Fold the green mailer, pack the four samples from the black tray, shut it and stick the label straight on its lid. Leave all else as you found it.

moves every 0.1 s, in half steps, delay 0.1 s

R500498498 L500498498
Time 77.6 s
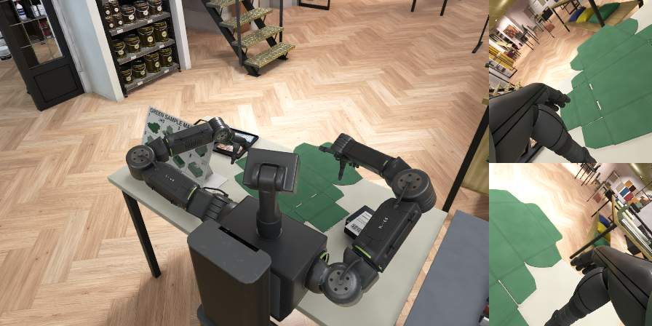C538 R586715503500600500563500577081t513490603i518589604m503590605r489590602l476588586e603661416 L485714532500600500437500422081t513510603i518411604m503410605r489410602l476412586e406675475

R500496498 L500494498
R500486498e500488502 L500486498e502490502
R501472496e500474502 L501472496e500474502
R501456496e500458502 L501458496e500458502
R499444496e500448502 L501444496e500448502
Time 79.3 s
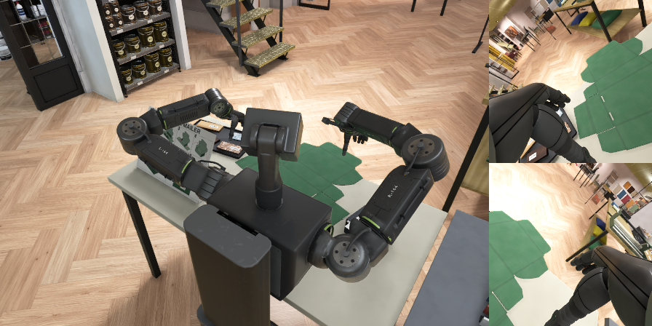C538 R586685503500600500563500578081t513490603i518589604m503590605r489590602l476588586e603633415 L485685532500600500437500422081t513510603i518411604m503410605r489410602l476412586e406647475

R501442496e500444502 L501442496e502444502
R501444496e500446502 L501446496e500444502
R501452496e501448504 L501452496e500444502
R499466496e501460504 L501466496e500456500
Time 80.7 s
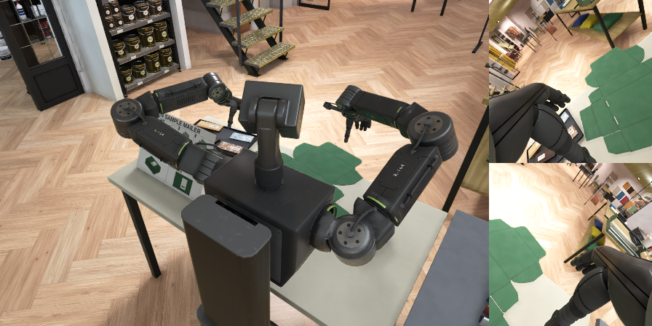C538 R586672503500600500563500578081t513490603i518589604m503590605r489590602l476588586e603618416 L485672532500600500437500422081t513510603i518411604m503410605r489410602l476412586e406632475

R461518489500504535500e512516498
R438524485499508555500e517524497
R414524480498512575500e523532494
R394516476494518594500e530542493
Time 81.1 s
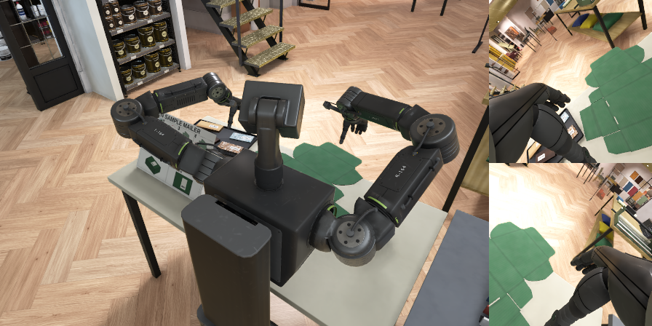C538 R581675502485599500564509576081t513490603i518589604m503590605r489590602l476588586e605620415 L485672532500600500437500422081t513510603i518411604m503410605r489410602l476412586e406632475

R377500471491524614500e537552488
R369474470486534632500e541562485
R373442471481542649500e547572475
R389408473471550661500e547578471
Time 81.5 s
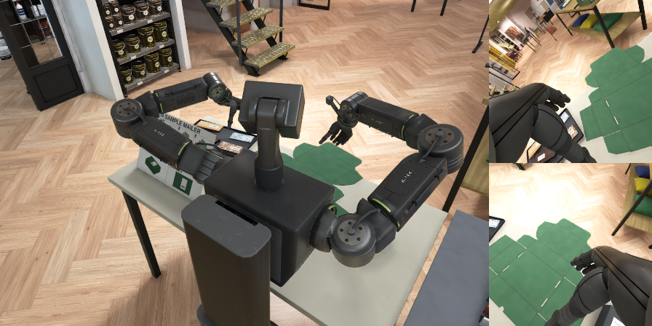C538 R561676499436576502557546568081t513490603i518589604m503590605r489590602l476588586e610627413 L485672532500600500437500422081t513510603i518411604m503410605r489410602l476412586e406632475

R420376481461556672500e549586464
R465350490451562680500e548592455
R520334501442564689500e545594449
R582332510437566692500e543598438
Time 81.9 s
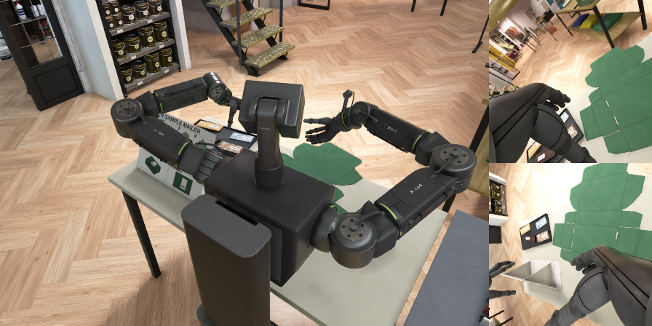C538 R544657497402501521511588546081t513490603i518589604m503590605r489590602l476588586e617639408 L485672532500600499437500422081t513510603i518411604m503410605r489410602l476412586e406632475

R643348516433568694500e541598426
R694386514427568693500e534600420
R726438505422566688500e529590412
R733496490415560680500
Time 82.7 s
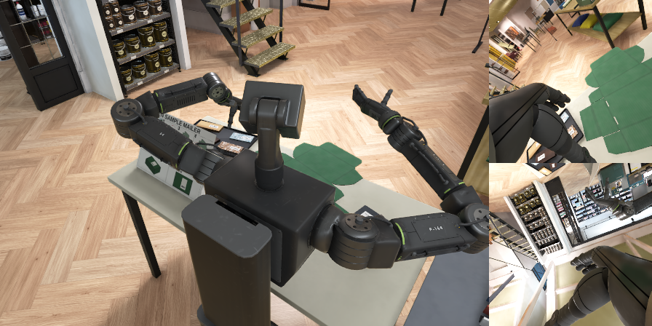C538 R595631500527460588406511533081t513490603i518589604m503590605r489590602l476588586e627664383 L485672532500600500437500422081t513510603i518411604m503410605r489410602l476412586e406632475

R559634404412518625500e496538414
R523624396416510612500e495524420
R497606394423504597500e494516428
R481588397432500582500e493510436
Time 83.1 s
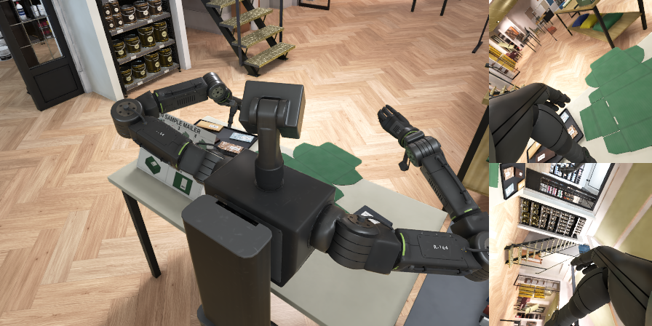C538 R613656486541539582426462555081t513490603i518589604m503590605r489590602l476588586e626671369 L485672532500600500437500422081t513510603i518411604m503410605r489410602l476412586e406632475

R470568404440498569500e493506446
R468550415450496555500e493504456
R469536430461496542500e493504466
R476522449471496530500
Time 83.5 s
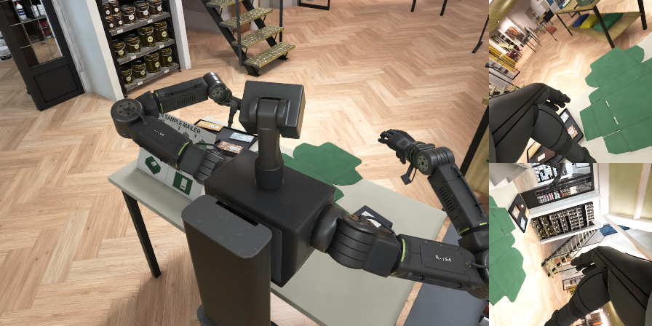C538 R609670470517576563443456569081t513490603i518589604m503590605r489590602l476588586e625672359 L485672532500600500437500422081t513510603i518411604m503410605r489410602l476412586e406632475

R483514467481496519500
hold
hold
hold
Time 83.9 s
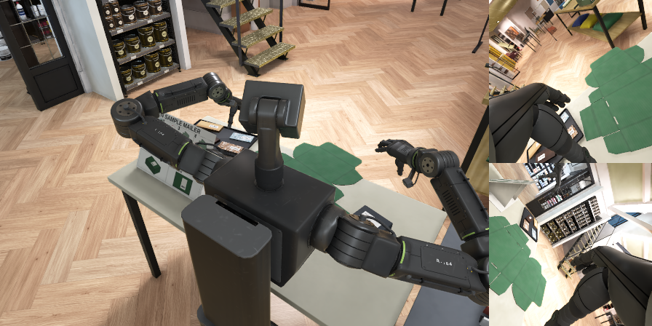C538 R605673464505585552447458574081t513490603i518589604m503590605r489590602l476588586e624672356 L485672532500600500437500422081t513510603i518411604m503410605r489410602l476412586e406632475

R498498498500500500500
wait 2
L509498493502506498500
L522498490505512497500
L544500481509524493500
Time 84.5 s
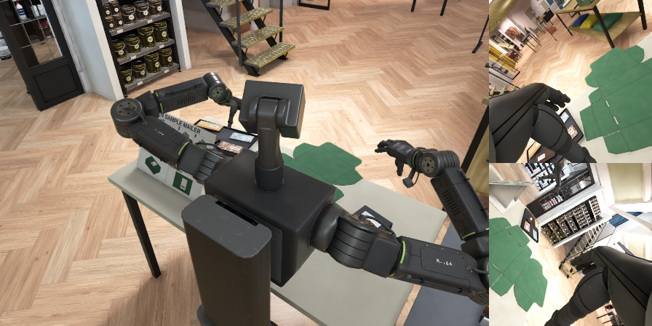C538 R605673464505585552447458574081t513490603i518589604m503590605r489590602l476588586e624672356 L485672532500600500437500423081t513510603i518411604m503410605r489410602l476412586e406632475

L561500474514534490500
L579502467516542487500
L589502462519548485500
L594502461521550483500
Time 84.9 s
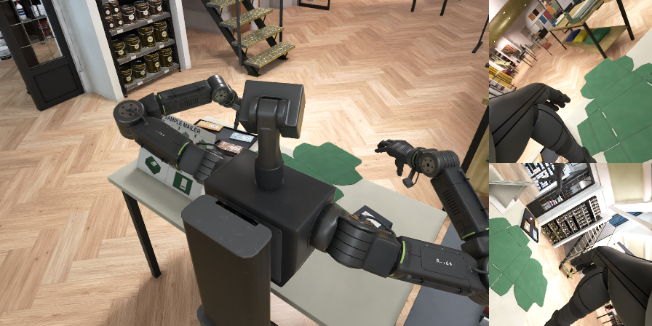C538 R605673464505585552447458574081t513490603i518589604m503590605r489590602l476588586e624672356 L494672529505600505425507434081t513510603i518411604m503410605r489410602l476412586e407636478

L596500461521552483500
L596502459521552483500
L596502459521554483500
L596502459521554483500
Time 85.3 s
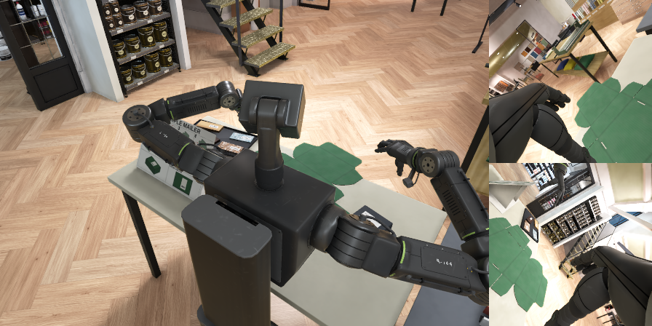C538 R605673464505585552447458574081t513490603i518589604m503590605r489590602l476588586e624672356 L509672523516598513411520458081t513510603i518411604m503410605r489410602l476412586e411645486

L596502461519552483500
L596502461519552483500
L595502463519552483500
L596502461521552483500
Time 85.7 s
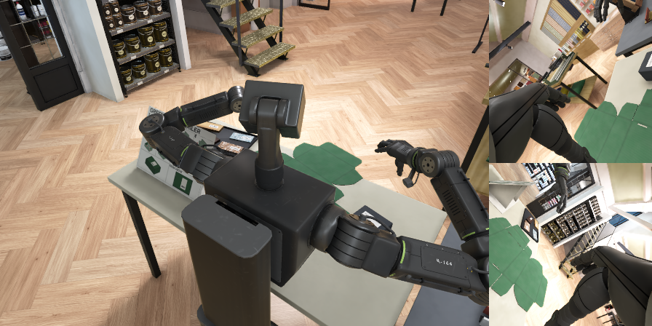C538 R605673464505585552447458574081t513490603i518589604m503590605r489590602l476588586e624672356 L525673517529594517406531487081t513510603i518411604m503410605r489410602l476412586e419659496

L596502461521552483500
L591502463521550483500
L585500466519546485500
L568500471514538488500
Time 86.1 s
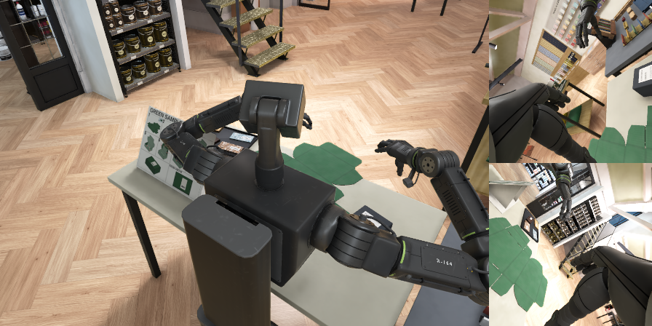C538 R605673464505585552447458574081t513490603i518589604m503590605r489590602l476588586e624672356 L540673512542589518410539518081t513510603i518411604m503410605r489410602l476412586e433672503

L550500478512528492500
L529500487507518493500
hold
hold
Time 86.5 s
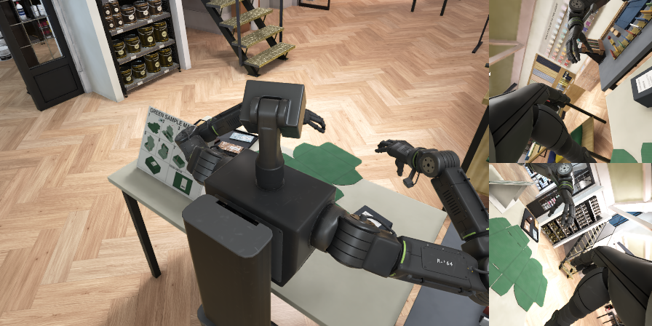C538 R605673464505585552447458574081t513490603i518589604m503590605r489590602l476588586e624672356 L550673508549586515417541536081t513510603i518411604m503410605r489410602l476412586e443677506

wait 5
L496498497
hold
hold
hold
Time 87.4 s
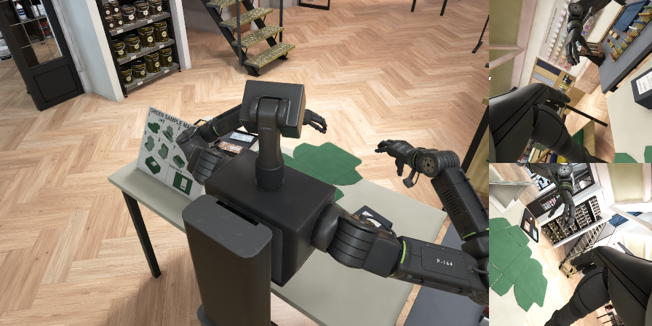C538 R605673464505585552447458574081t513490603i518589604m503590605r489590602l476588586e624672356 L550673508551585515418542538081t513510603i518411604m503410605r489410602l476412586e444678506

hold
B499501499
B496504498
B494507496
B491510494
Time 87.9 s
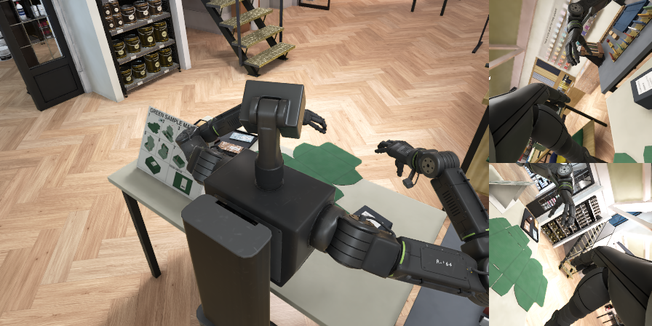C538 R604674463505585552447458574081t513490603i518589604m503590605r489590602l476588586e623672356 L550673507550585515418542538081t513510603i518411604m503410605r489410602l476412586e443678506

B489513491
B486517490
B483520488
B481522487
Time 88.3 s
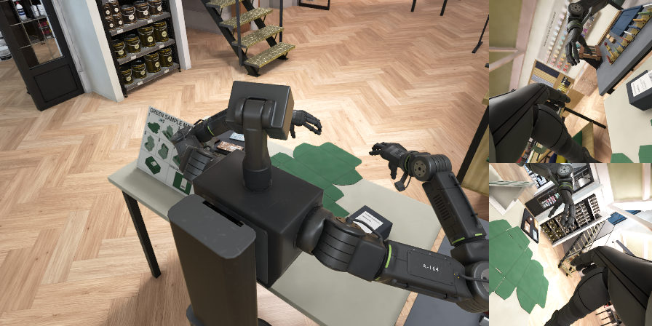C538 R598673460506585552449458575081t513490603i518589604m503590605r489590602l476588586e616672353 L545673506551585514419542540081t513510603i518411604m503410605r489410602l476412586e439678507

B479524485
B476527483
B474530481
B472533480
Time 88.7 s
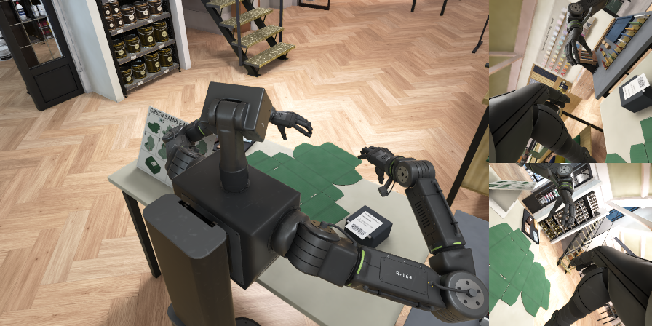C538 R587674455508585552453458577081t513490603i518589604m503590605r489590602l476588586e600672347 L536673503551585511421542544081t513510603i518411604m503410605r489410602l476412586e430678509

R496498499 B470536478
B468538476
B466541475
B464543474
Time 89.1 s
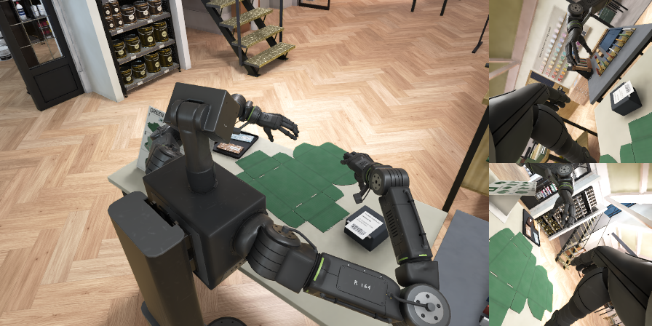C538 R571673449512585551458458580081t513490603i518589604m503590605r489590602l476588586e578672341 L523673501552585508424542549081t513510603i518411604m503410605r489410602l476412586e419678513

B462545473
B461546472
B459548471
B458550469
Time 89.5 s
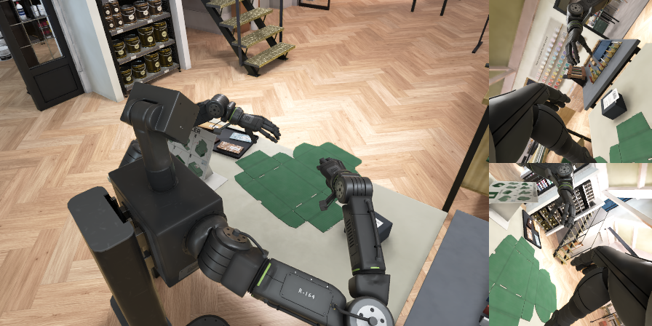C538 R551673443516585550465458583081t513490603i518589604m503590605r489590602l476588586e550672335 L507673498553585504428542555081t513510603i518411604m503410605r489410602l476412586e404678519

B456553468
B455554467
B454555466
B453556466
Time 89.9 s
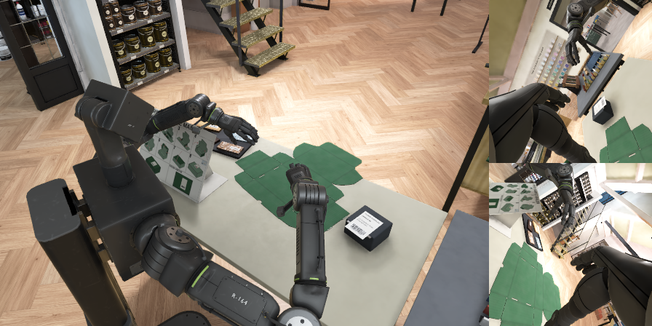C538 R530673439520585548472458586081t513490603i518589604m503590605r489590602l476588586e516672330 L491673497553585499433542561081t513510603i518411604m503410605r489410602l476412586e388678527

B452558465
B452559465
B451559464
B451560464
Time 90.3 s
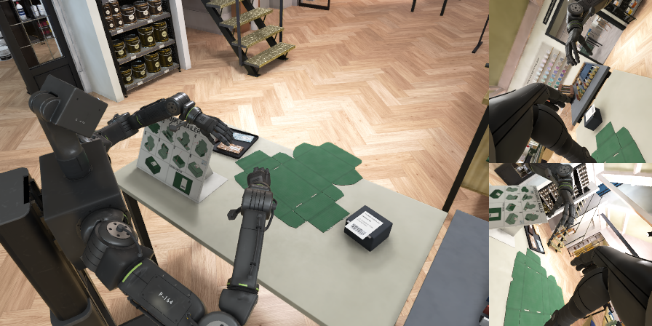C538 R499673435525585546482458589081t513490603i518589604m503590605r489590602l476588586e478672329 L468673498552585493440542568081t513510603i518411604m503410605r489410602l476412586e371678538

B450561463
B450561463
B450560463
B450560463
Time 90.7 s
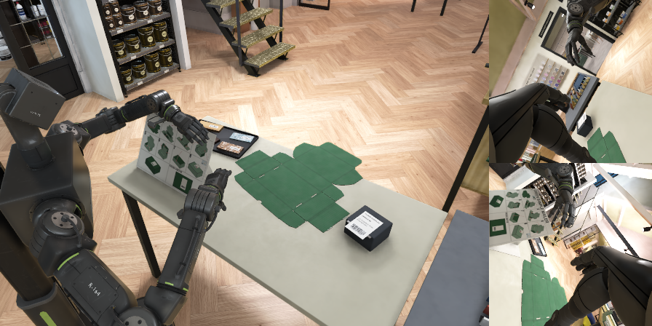C538 R471673436530585543491458590081t513490603i518589604m503590605r489590602l476588586e439672332 L446673501551585488448542574081t513510603i518411604m503410605r489410602l476412586e355678552

B450561463
B450561463
B450560464
B451559464
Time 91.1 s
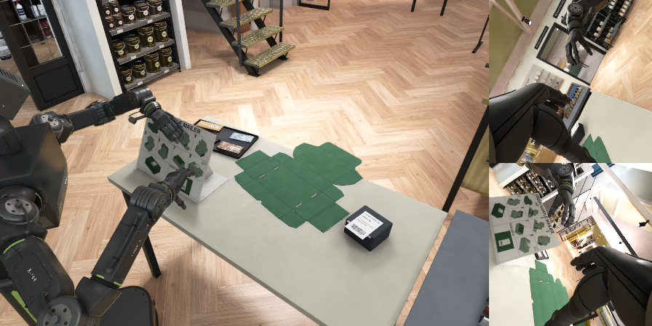C538 R443673439535585539501458591081t513490603i518589604m503590605r489590602l476588586e400672340 L426673507550585482456542579081t513510603i518411604m503410605r489410602l476412586e340678567

B452558465
B452557465
L500500500 B453556466
B454555466
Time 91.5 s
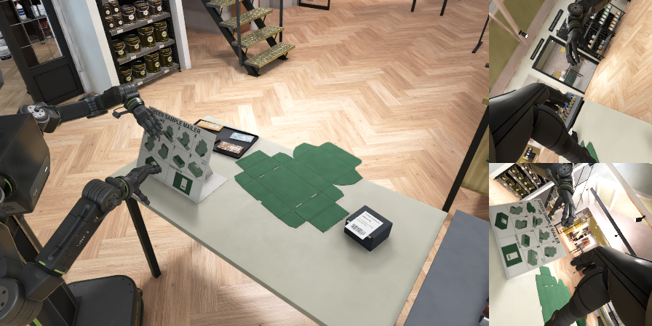C538 R417673445538585535511458590081t513490603i518589604m503590605r489590602l476588586e363672351 L406673514547585477465542583081t513510603i518411604m503410605r489410602l476412586e327678583

B456554467
B457552468
B458550470
B459549471
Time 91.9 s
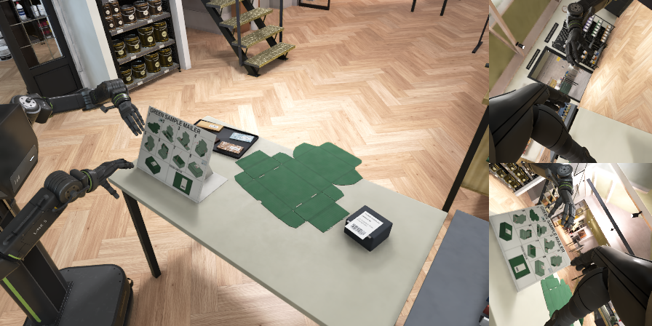C538 R396673452541585532518458589081t513490603i518589604m503590605r489590602l476588586e330672364 L391673522545585473472542586081t513510603i518411604m503410605r489410602l476412586e317678599

B461547472
B462545472
B464542474
B466540475
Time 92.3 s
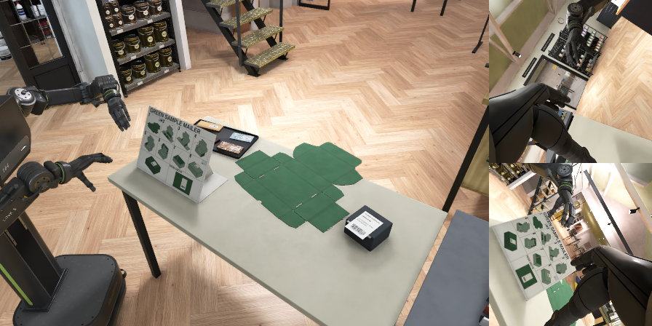C538 R373673461544585528526458587081t513490603i518589604m503590605r489590602l476588586e303672379 L375673532543585469480542588081t513510603i518411604m503410605r489410602l476412586e310678613

B468537477
B470535479
B472533480
B475530481
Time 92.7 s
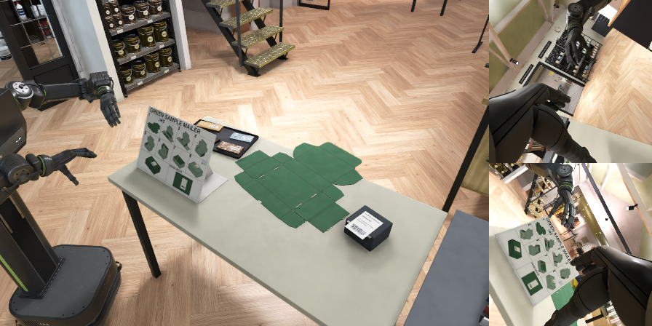C538 R358673469546585525532458585081t513490603i518589604m503590605r489590602l476588586e281672392 L364673539541585466486542589081t513510603i518411604m503410605r489410602l476412586e304678626

B477527483
B479524485
B481522487
B484519489
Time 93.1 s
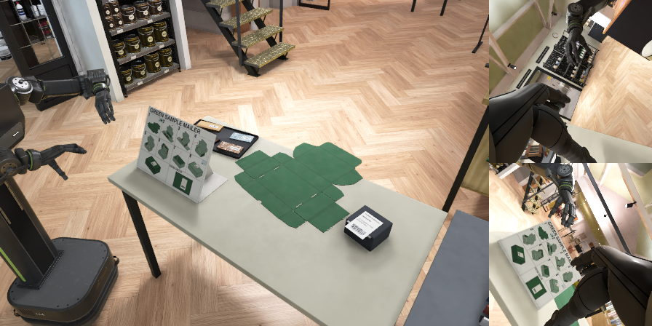C538 R348673475547585523536458583081t513490603i518589604m503590605r489590602l476588586e266672403 L358673545539585464490542590081t513510603i518411604m503410605r489410602l476412586e301678635

B486516490
B489513492
B492510494
B494506496
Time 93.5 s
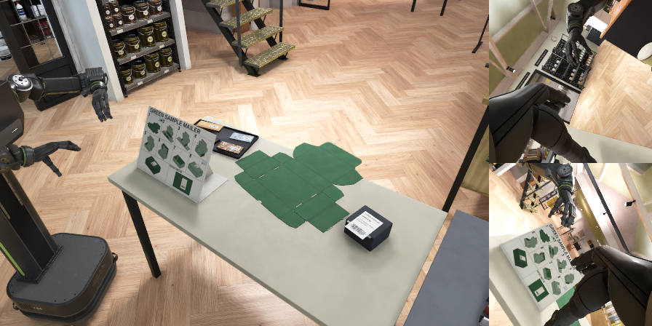C538 R342673480548585521538458582081t513490603i518589604m503590605r489590602l476588586e257672410 L353673549538585463492542590081t513510603i518411604m503410605r489410602l476412586e299678641

B496503497
B499502499
B500503499
B500506497
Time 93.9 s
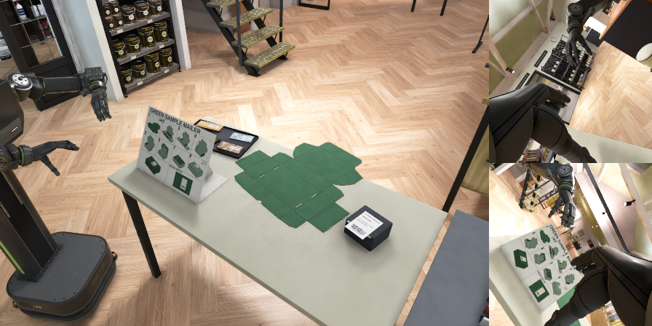C538 R340673480548585521539458582081t513490603i518589604m503590605r489590602l476588586e255672412 L352673550538585463493542590081t513510603i518411604m503410605r489410602l476412586e299678642

B499510495
B499515493
B499518492
B498522490
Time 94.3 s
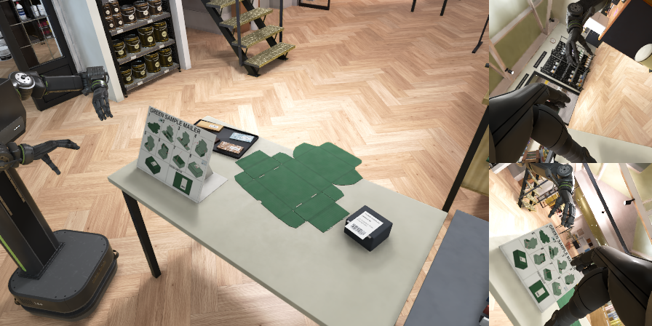C538 R339673483548585521540458581081t513490603i518589604m503590605r489590602l476588586e254672415 L353673552537585463495542591081t513510603i518411604m503410605r489410602l476412586e300678645

B498525488
B498529486
B498532484
B498535483
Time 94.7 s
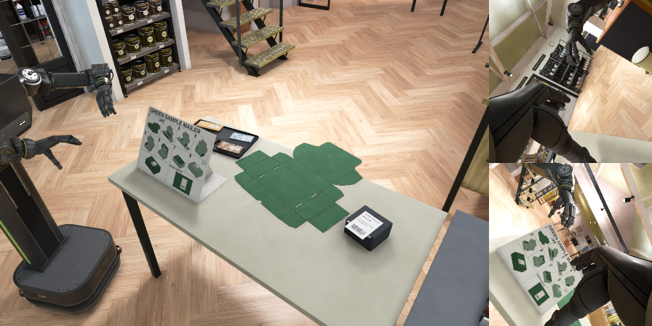C538 R339673490549585519543458580081t513490603i518589604m503590605r489590602l476588586e251672424 L355673558536585461498542591081t513510603i518411604m503410605r489410602l476412586e305678653

B498538481
B497542480
B497545478
B497548477
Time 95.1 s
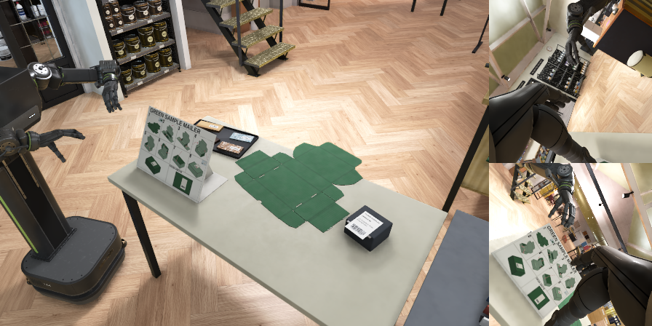C538 R338674500550585516548458577081t513490603i518589604m503590605r489590602l476588586e247672439 L358673567533585459503542591081t513510603i518411604m503410605r489410602l476412586e313678664

B497551476
B497554474
B497556473
B497559472
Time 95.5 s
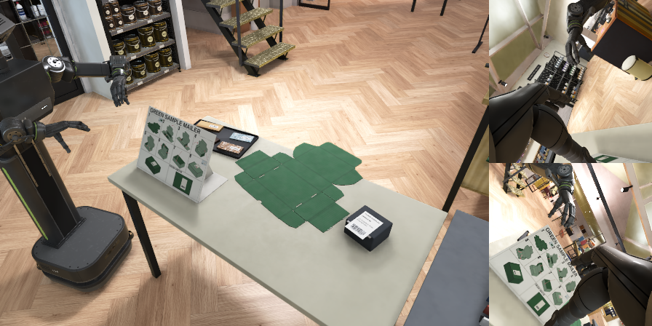C538 R338673514551585512553458573081t513490603i518589604m503590605r489590602l476588586e242672459 L362673579530585457510542590081t513510603i518411604m503410605r489410602l476412586e325678678

B497561471
B497563469
B497565468
B497568468
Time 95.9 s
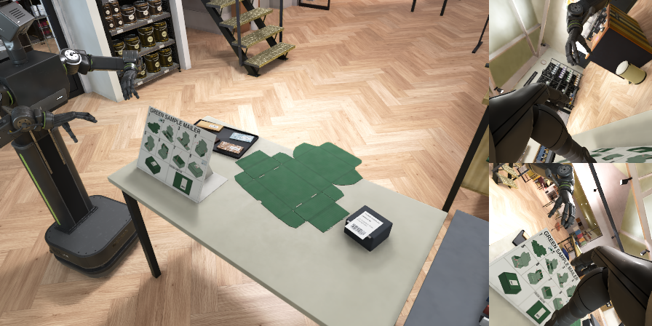C538 R339673530552585508559458569081t513490603i518589604m503590605r489590602l476588586e239672483 L369673593526585454518542589081t513510603i518411604m503410605r489410602l476412586e340678694

B496569467
B496570466
B497572465
B497573465
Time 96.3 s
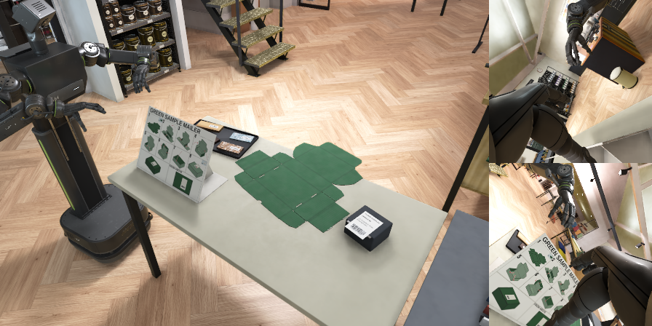C538 R342673548552585503566458562081t513490603i518589604m503590605r489590602l476588586e238672510 L378673608522585452526542587081t513510603i518411604m503410605r489410602l476412586e359678711

B496574464
B496574464
B497575464
B497576464
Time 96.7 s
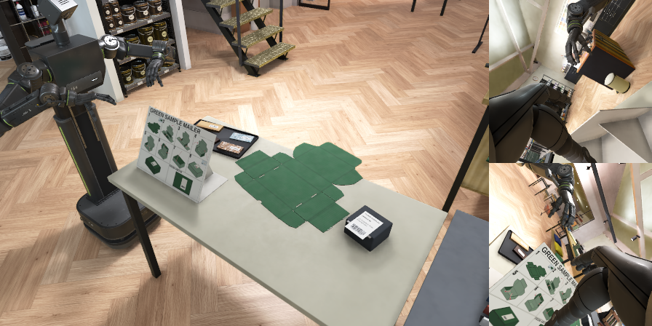C538 R346673564552585498571458556081t513490603i518589604m503590605r489590602l476588586e240672540 L388673620517585450534542584081t513510603i518411604m503410605r489410602l476412586e381678727

B496577463
B496576463
B497576463
B497576464
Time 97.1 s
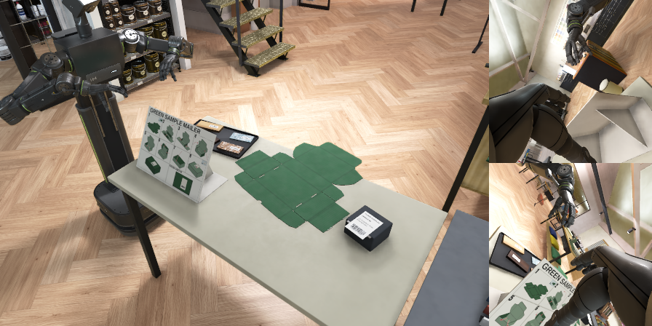C538 R354673585552585491578458547081t513490603i518589604m503590605r489590602l476588586e245672570 L403673636511585448544542579081t513510603i518411604m503410605r489410602l476412586e405678741

B496575464
B496574464
B497574464
B497573465
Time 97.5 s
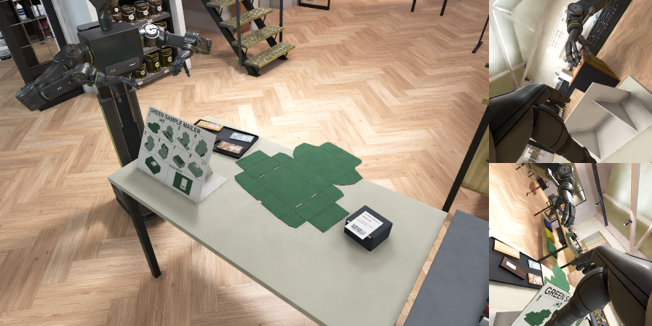C538 R363673602550585486582458539081t513490603i518589604m503590605r489590602l476588586e253672599 L417673648506585448552542574081t513510603i518411604m503410605r489410602l476412586e431678752

B496571466
B496570466
B497569467
B497567468
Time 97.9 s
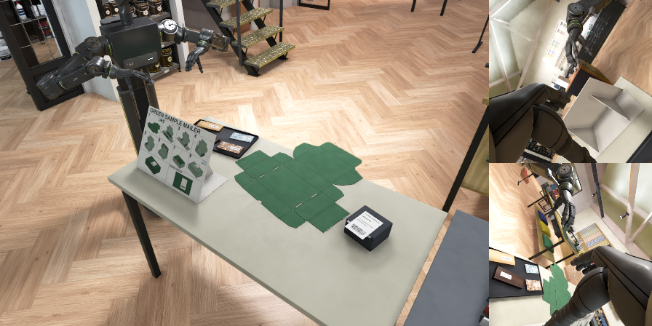C538 R374673617549585481586458530081t513490603i518589604m503590605r489590602l476588586e263672626 L431673657500585447559542568081t513510603i518411604m503410605r489410602l476412586e456678760

B497565469
B497563470
B497560471
B497558472
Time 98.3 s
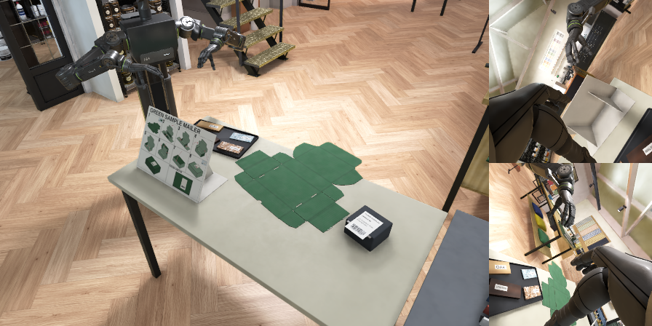C538 R385673630547585477588458522081t513490603i518589604m503590605r489590602l476588586e276672649 L446673665495585447565542563081t513510603i518411604m503410605r489410602l476412586e480678764

B497556473
B497553474
B497550476
B497547477
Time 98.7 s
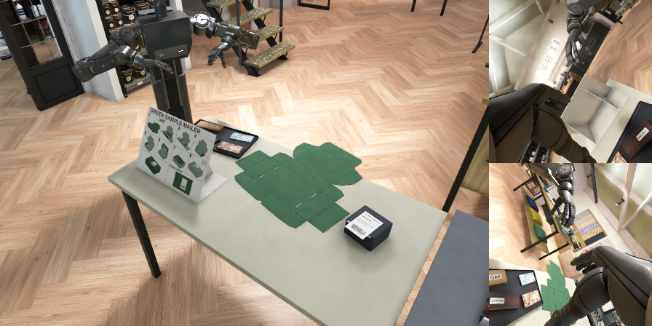C538 R394673641545585473589458515081t513490603i518589604m503590605r489590602l476588586e287672668 L458673670491585448570542557081t513510603i518411604m503410605r489410602l476412586e500678767

B497544478
B497541480
B498538482
B498535484
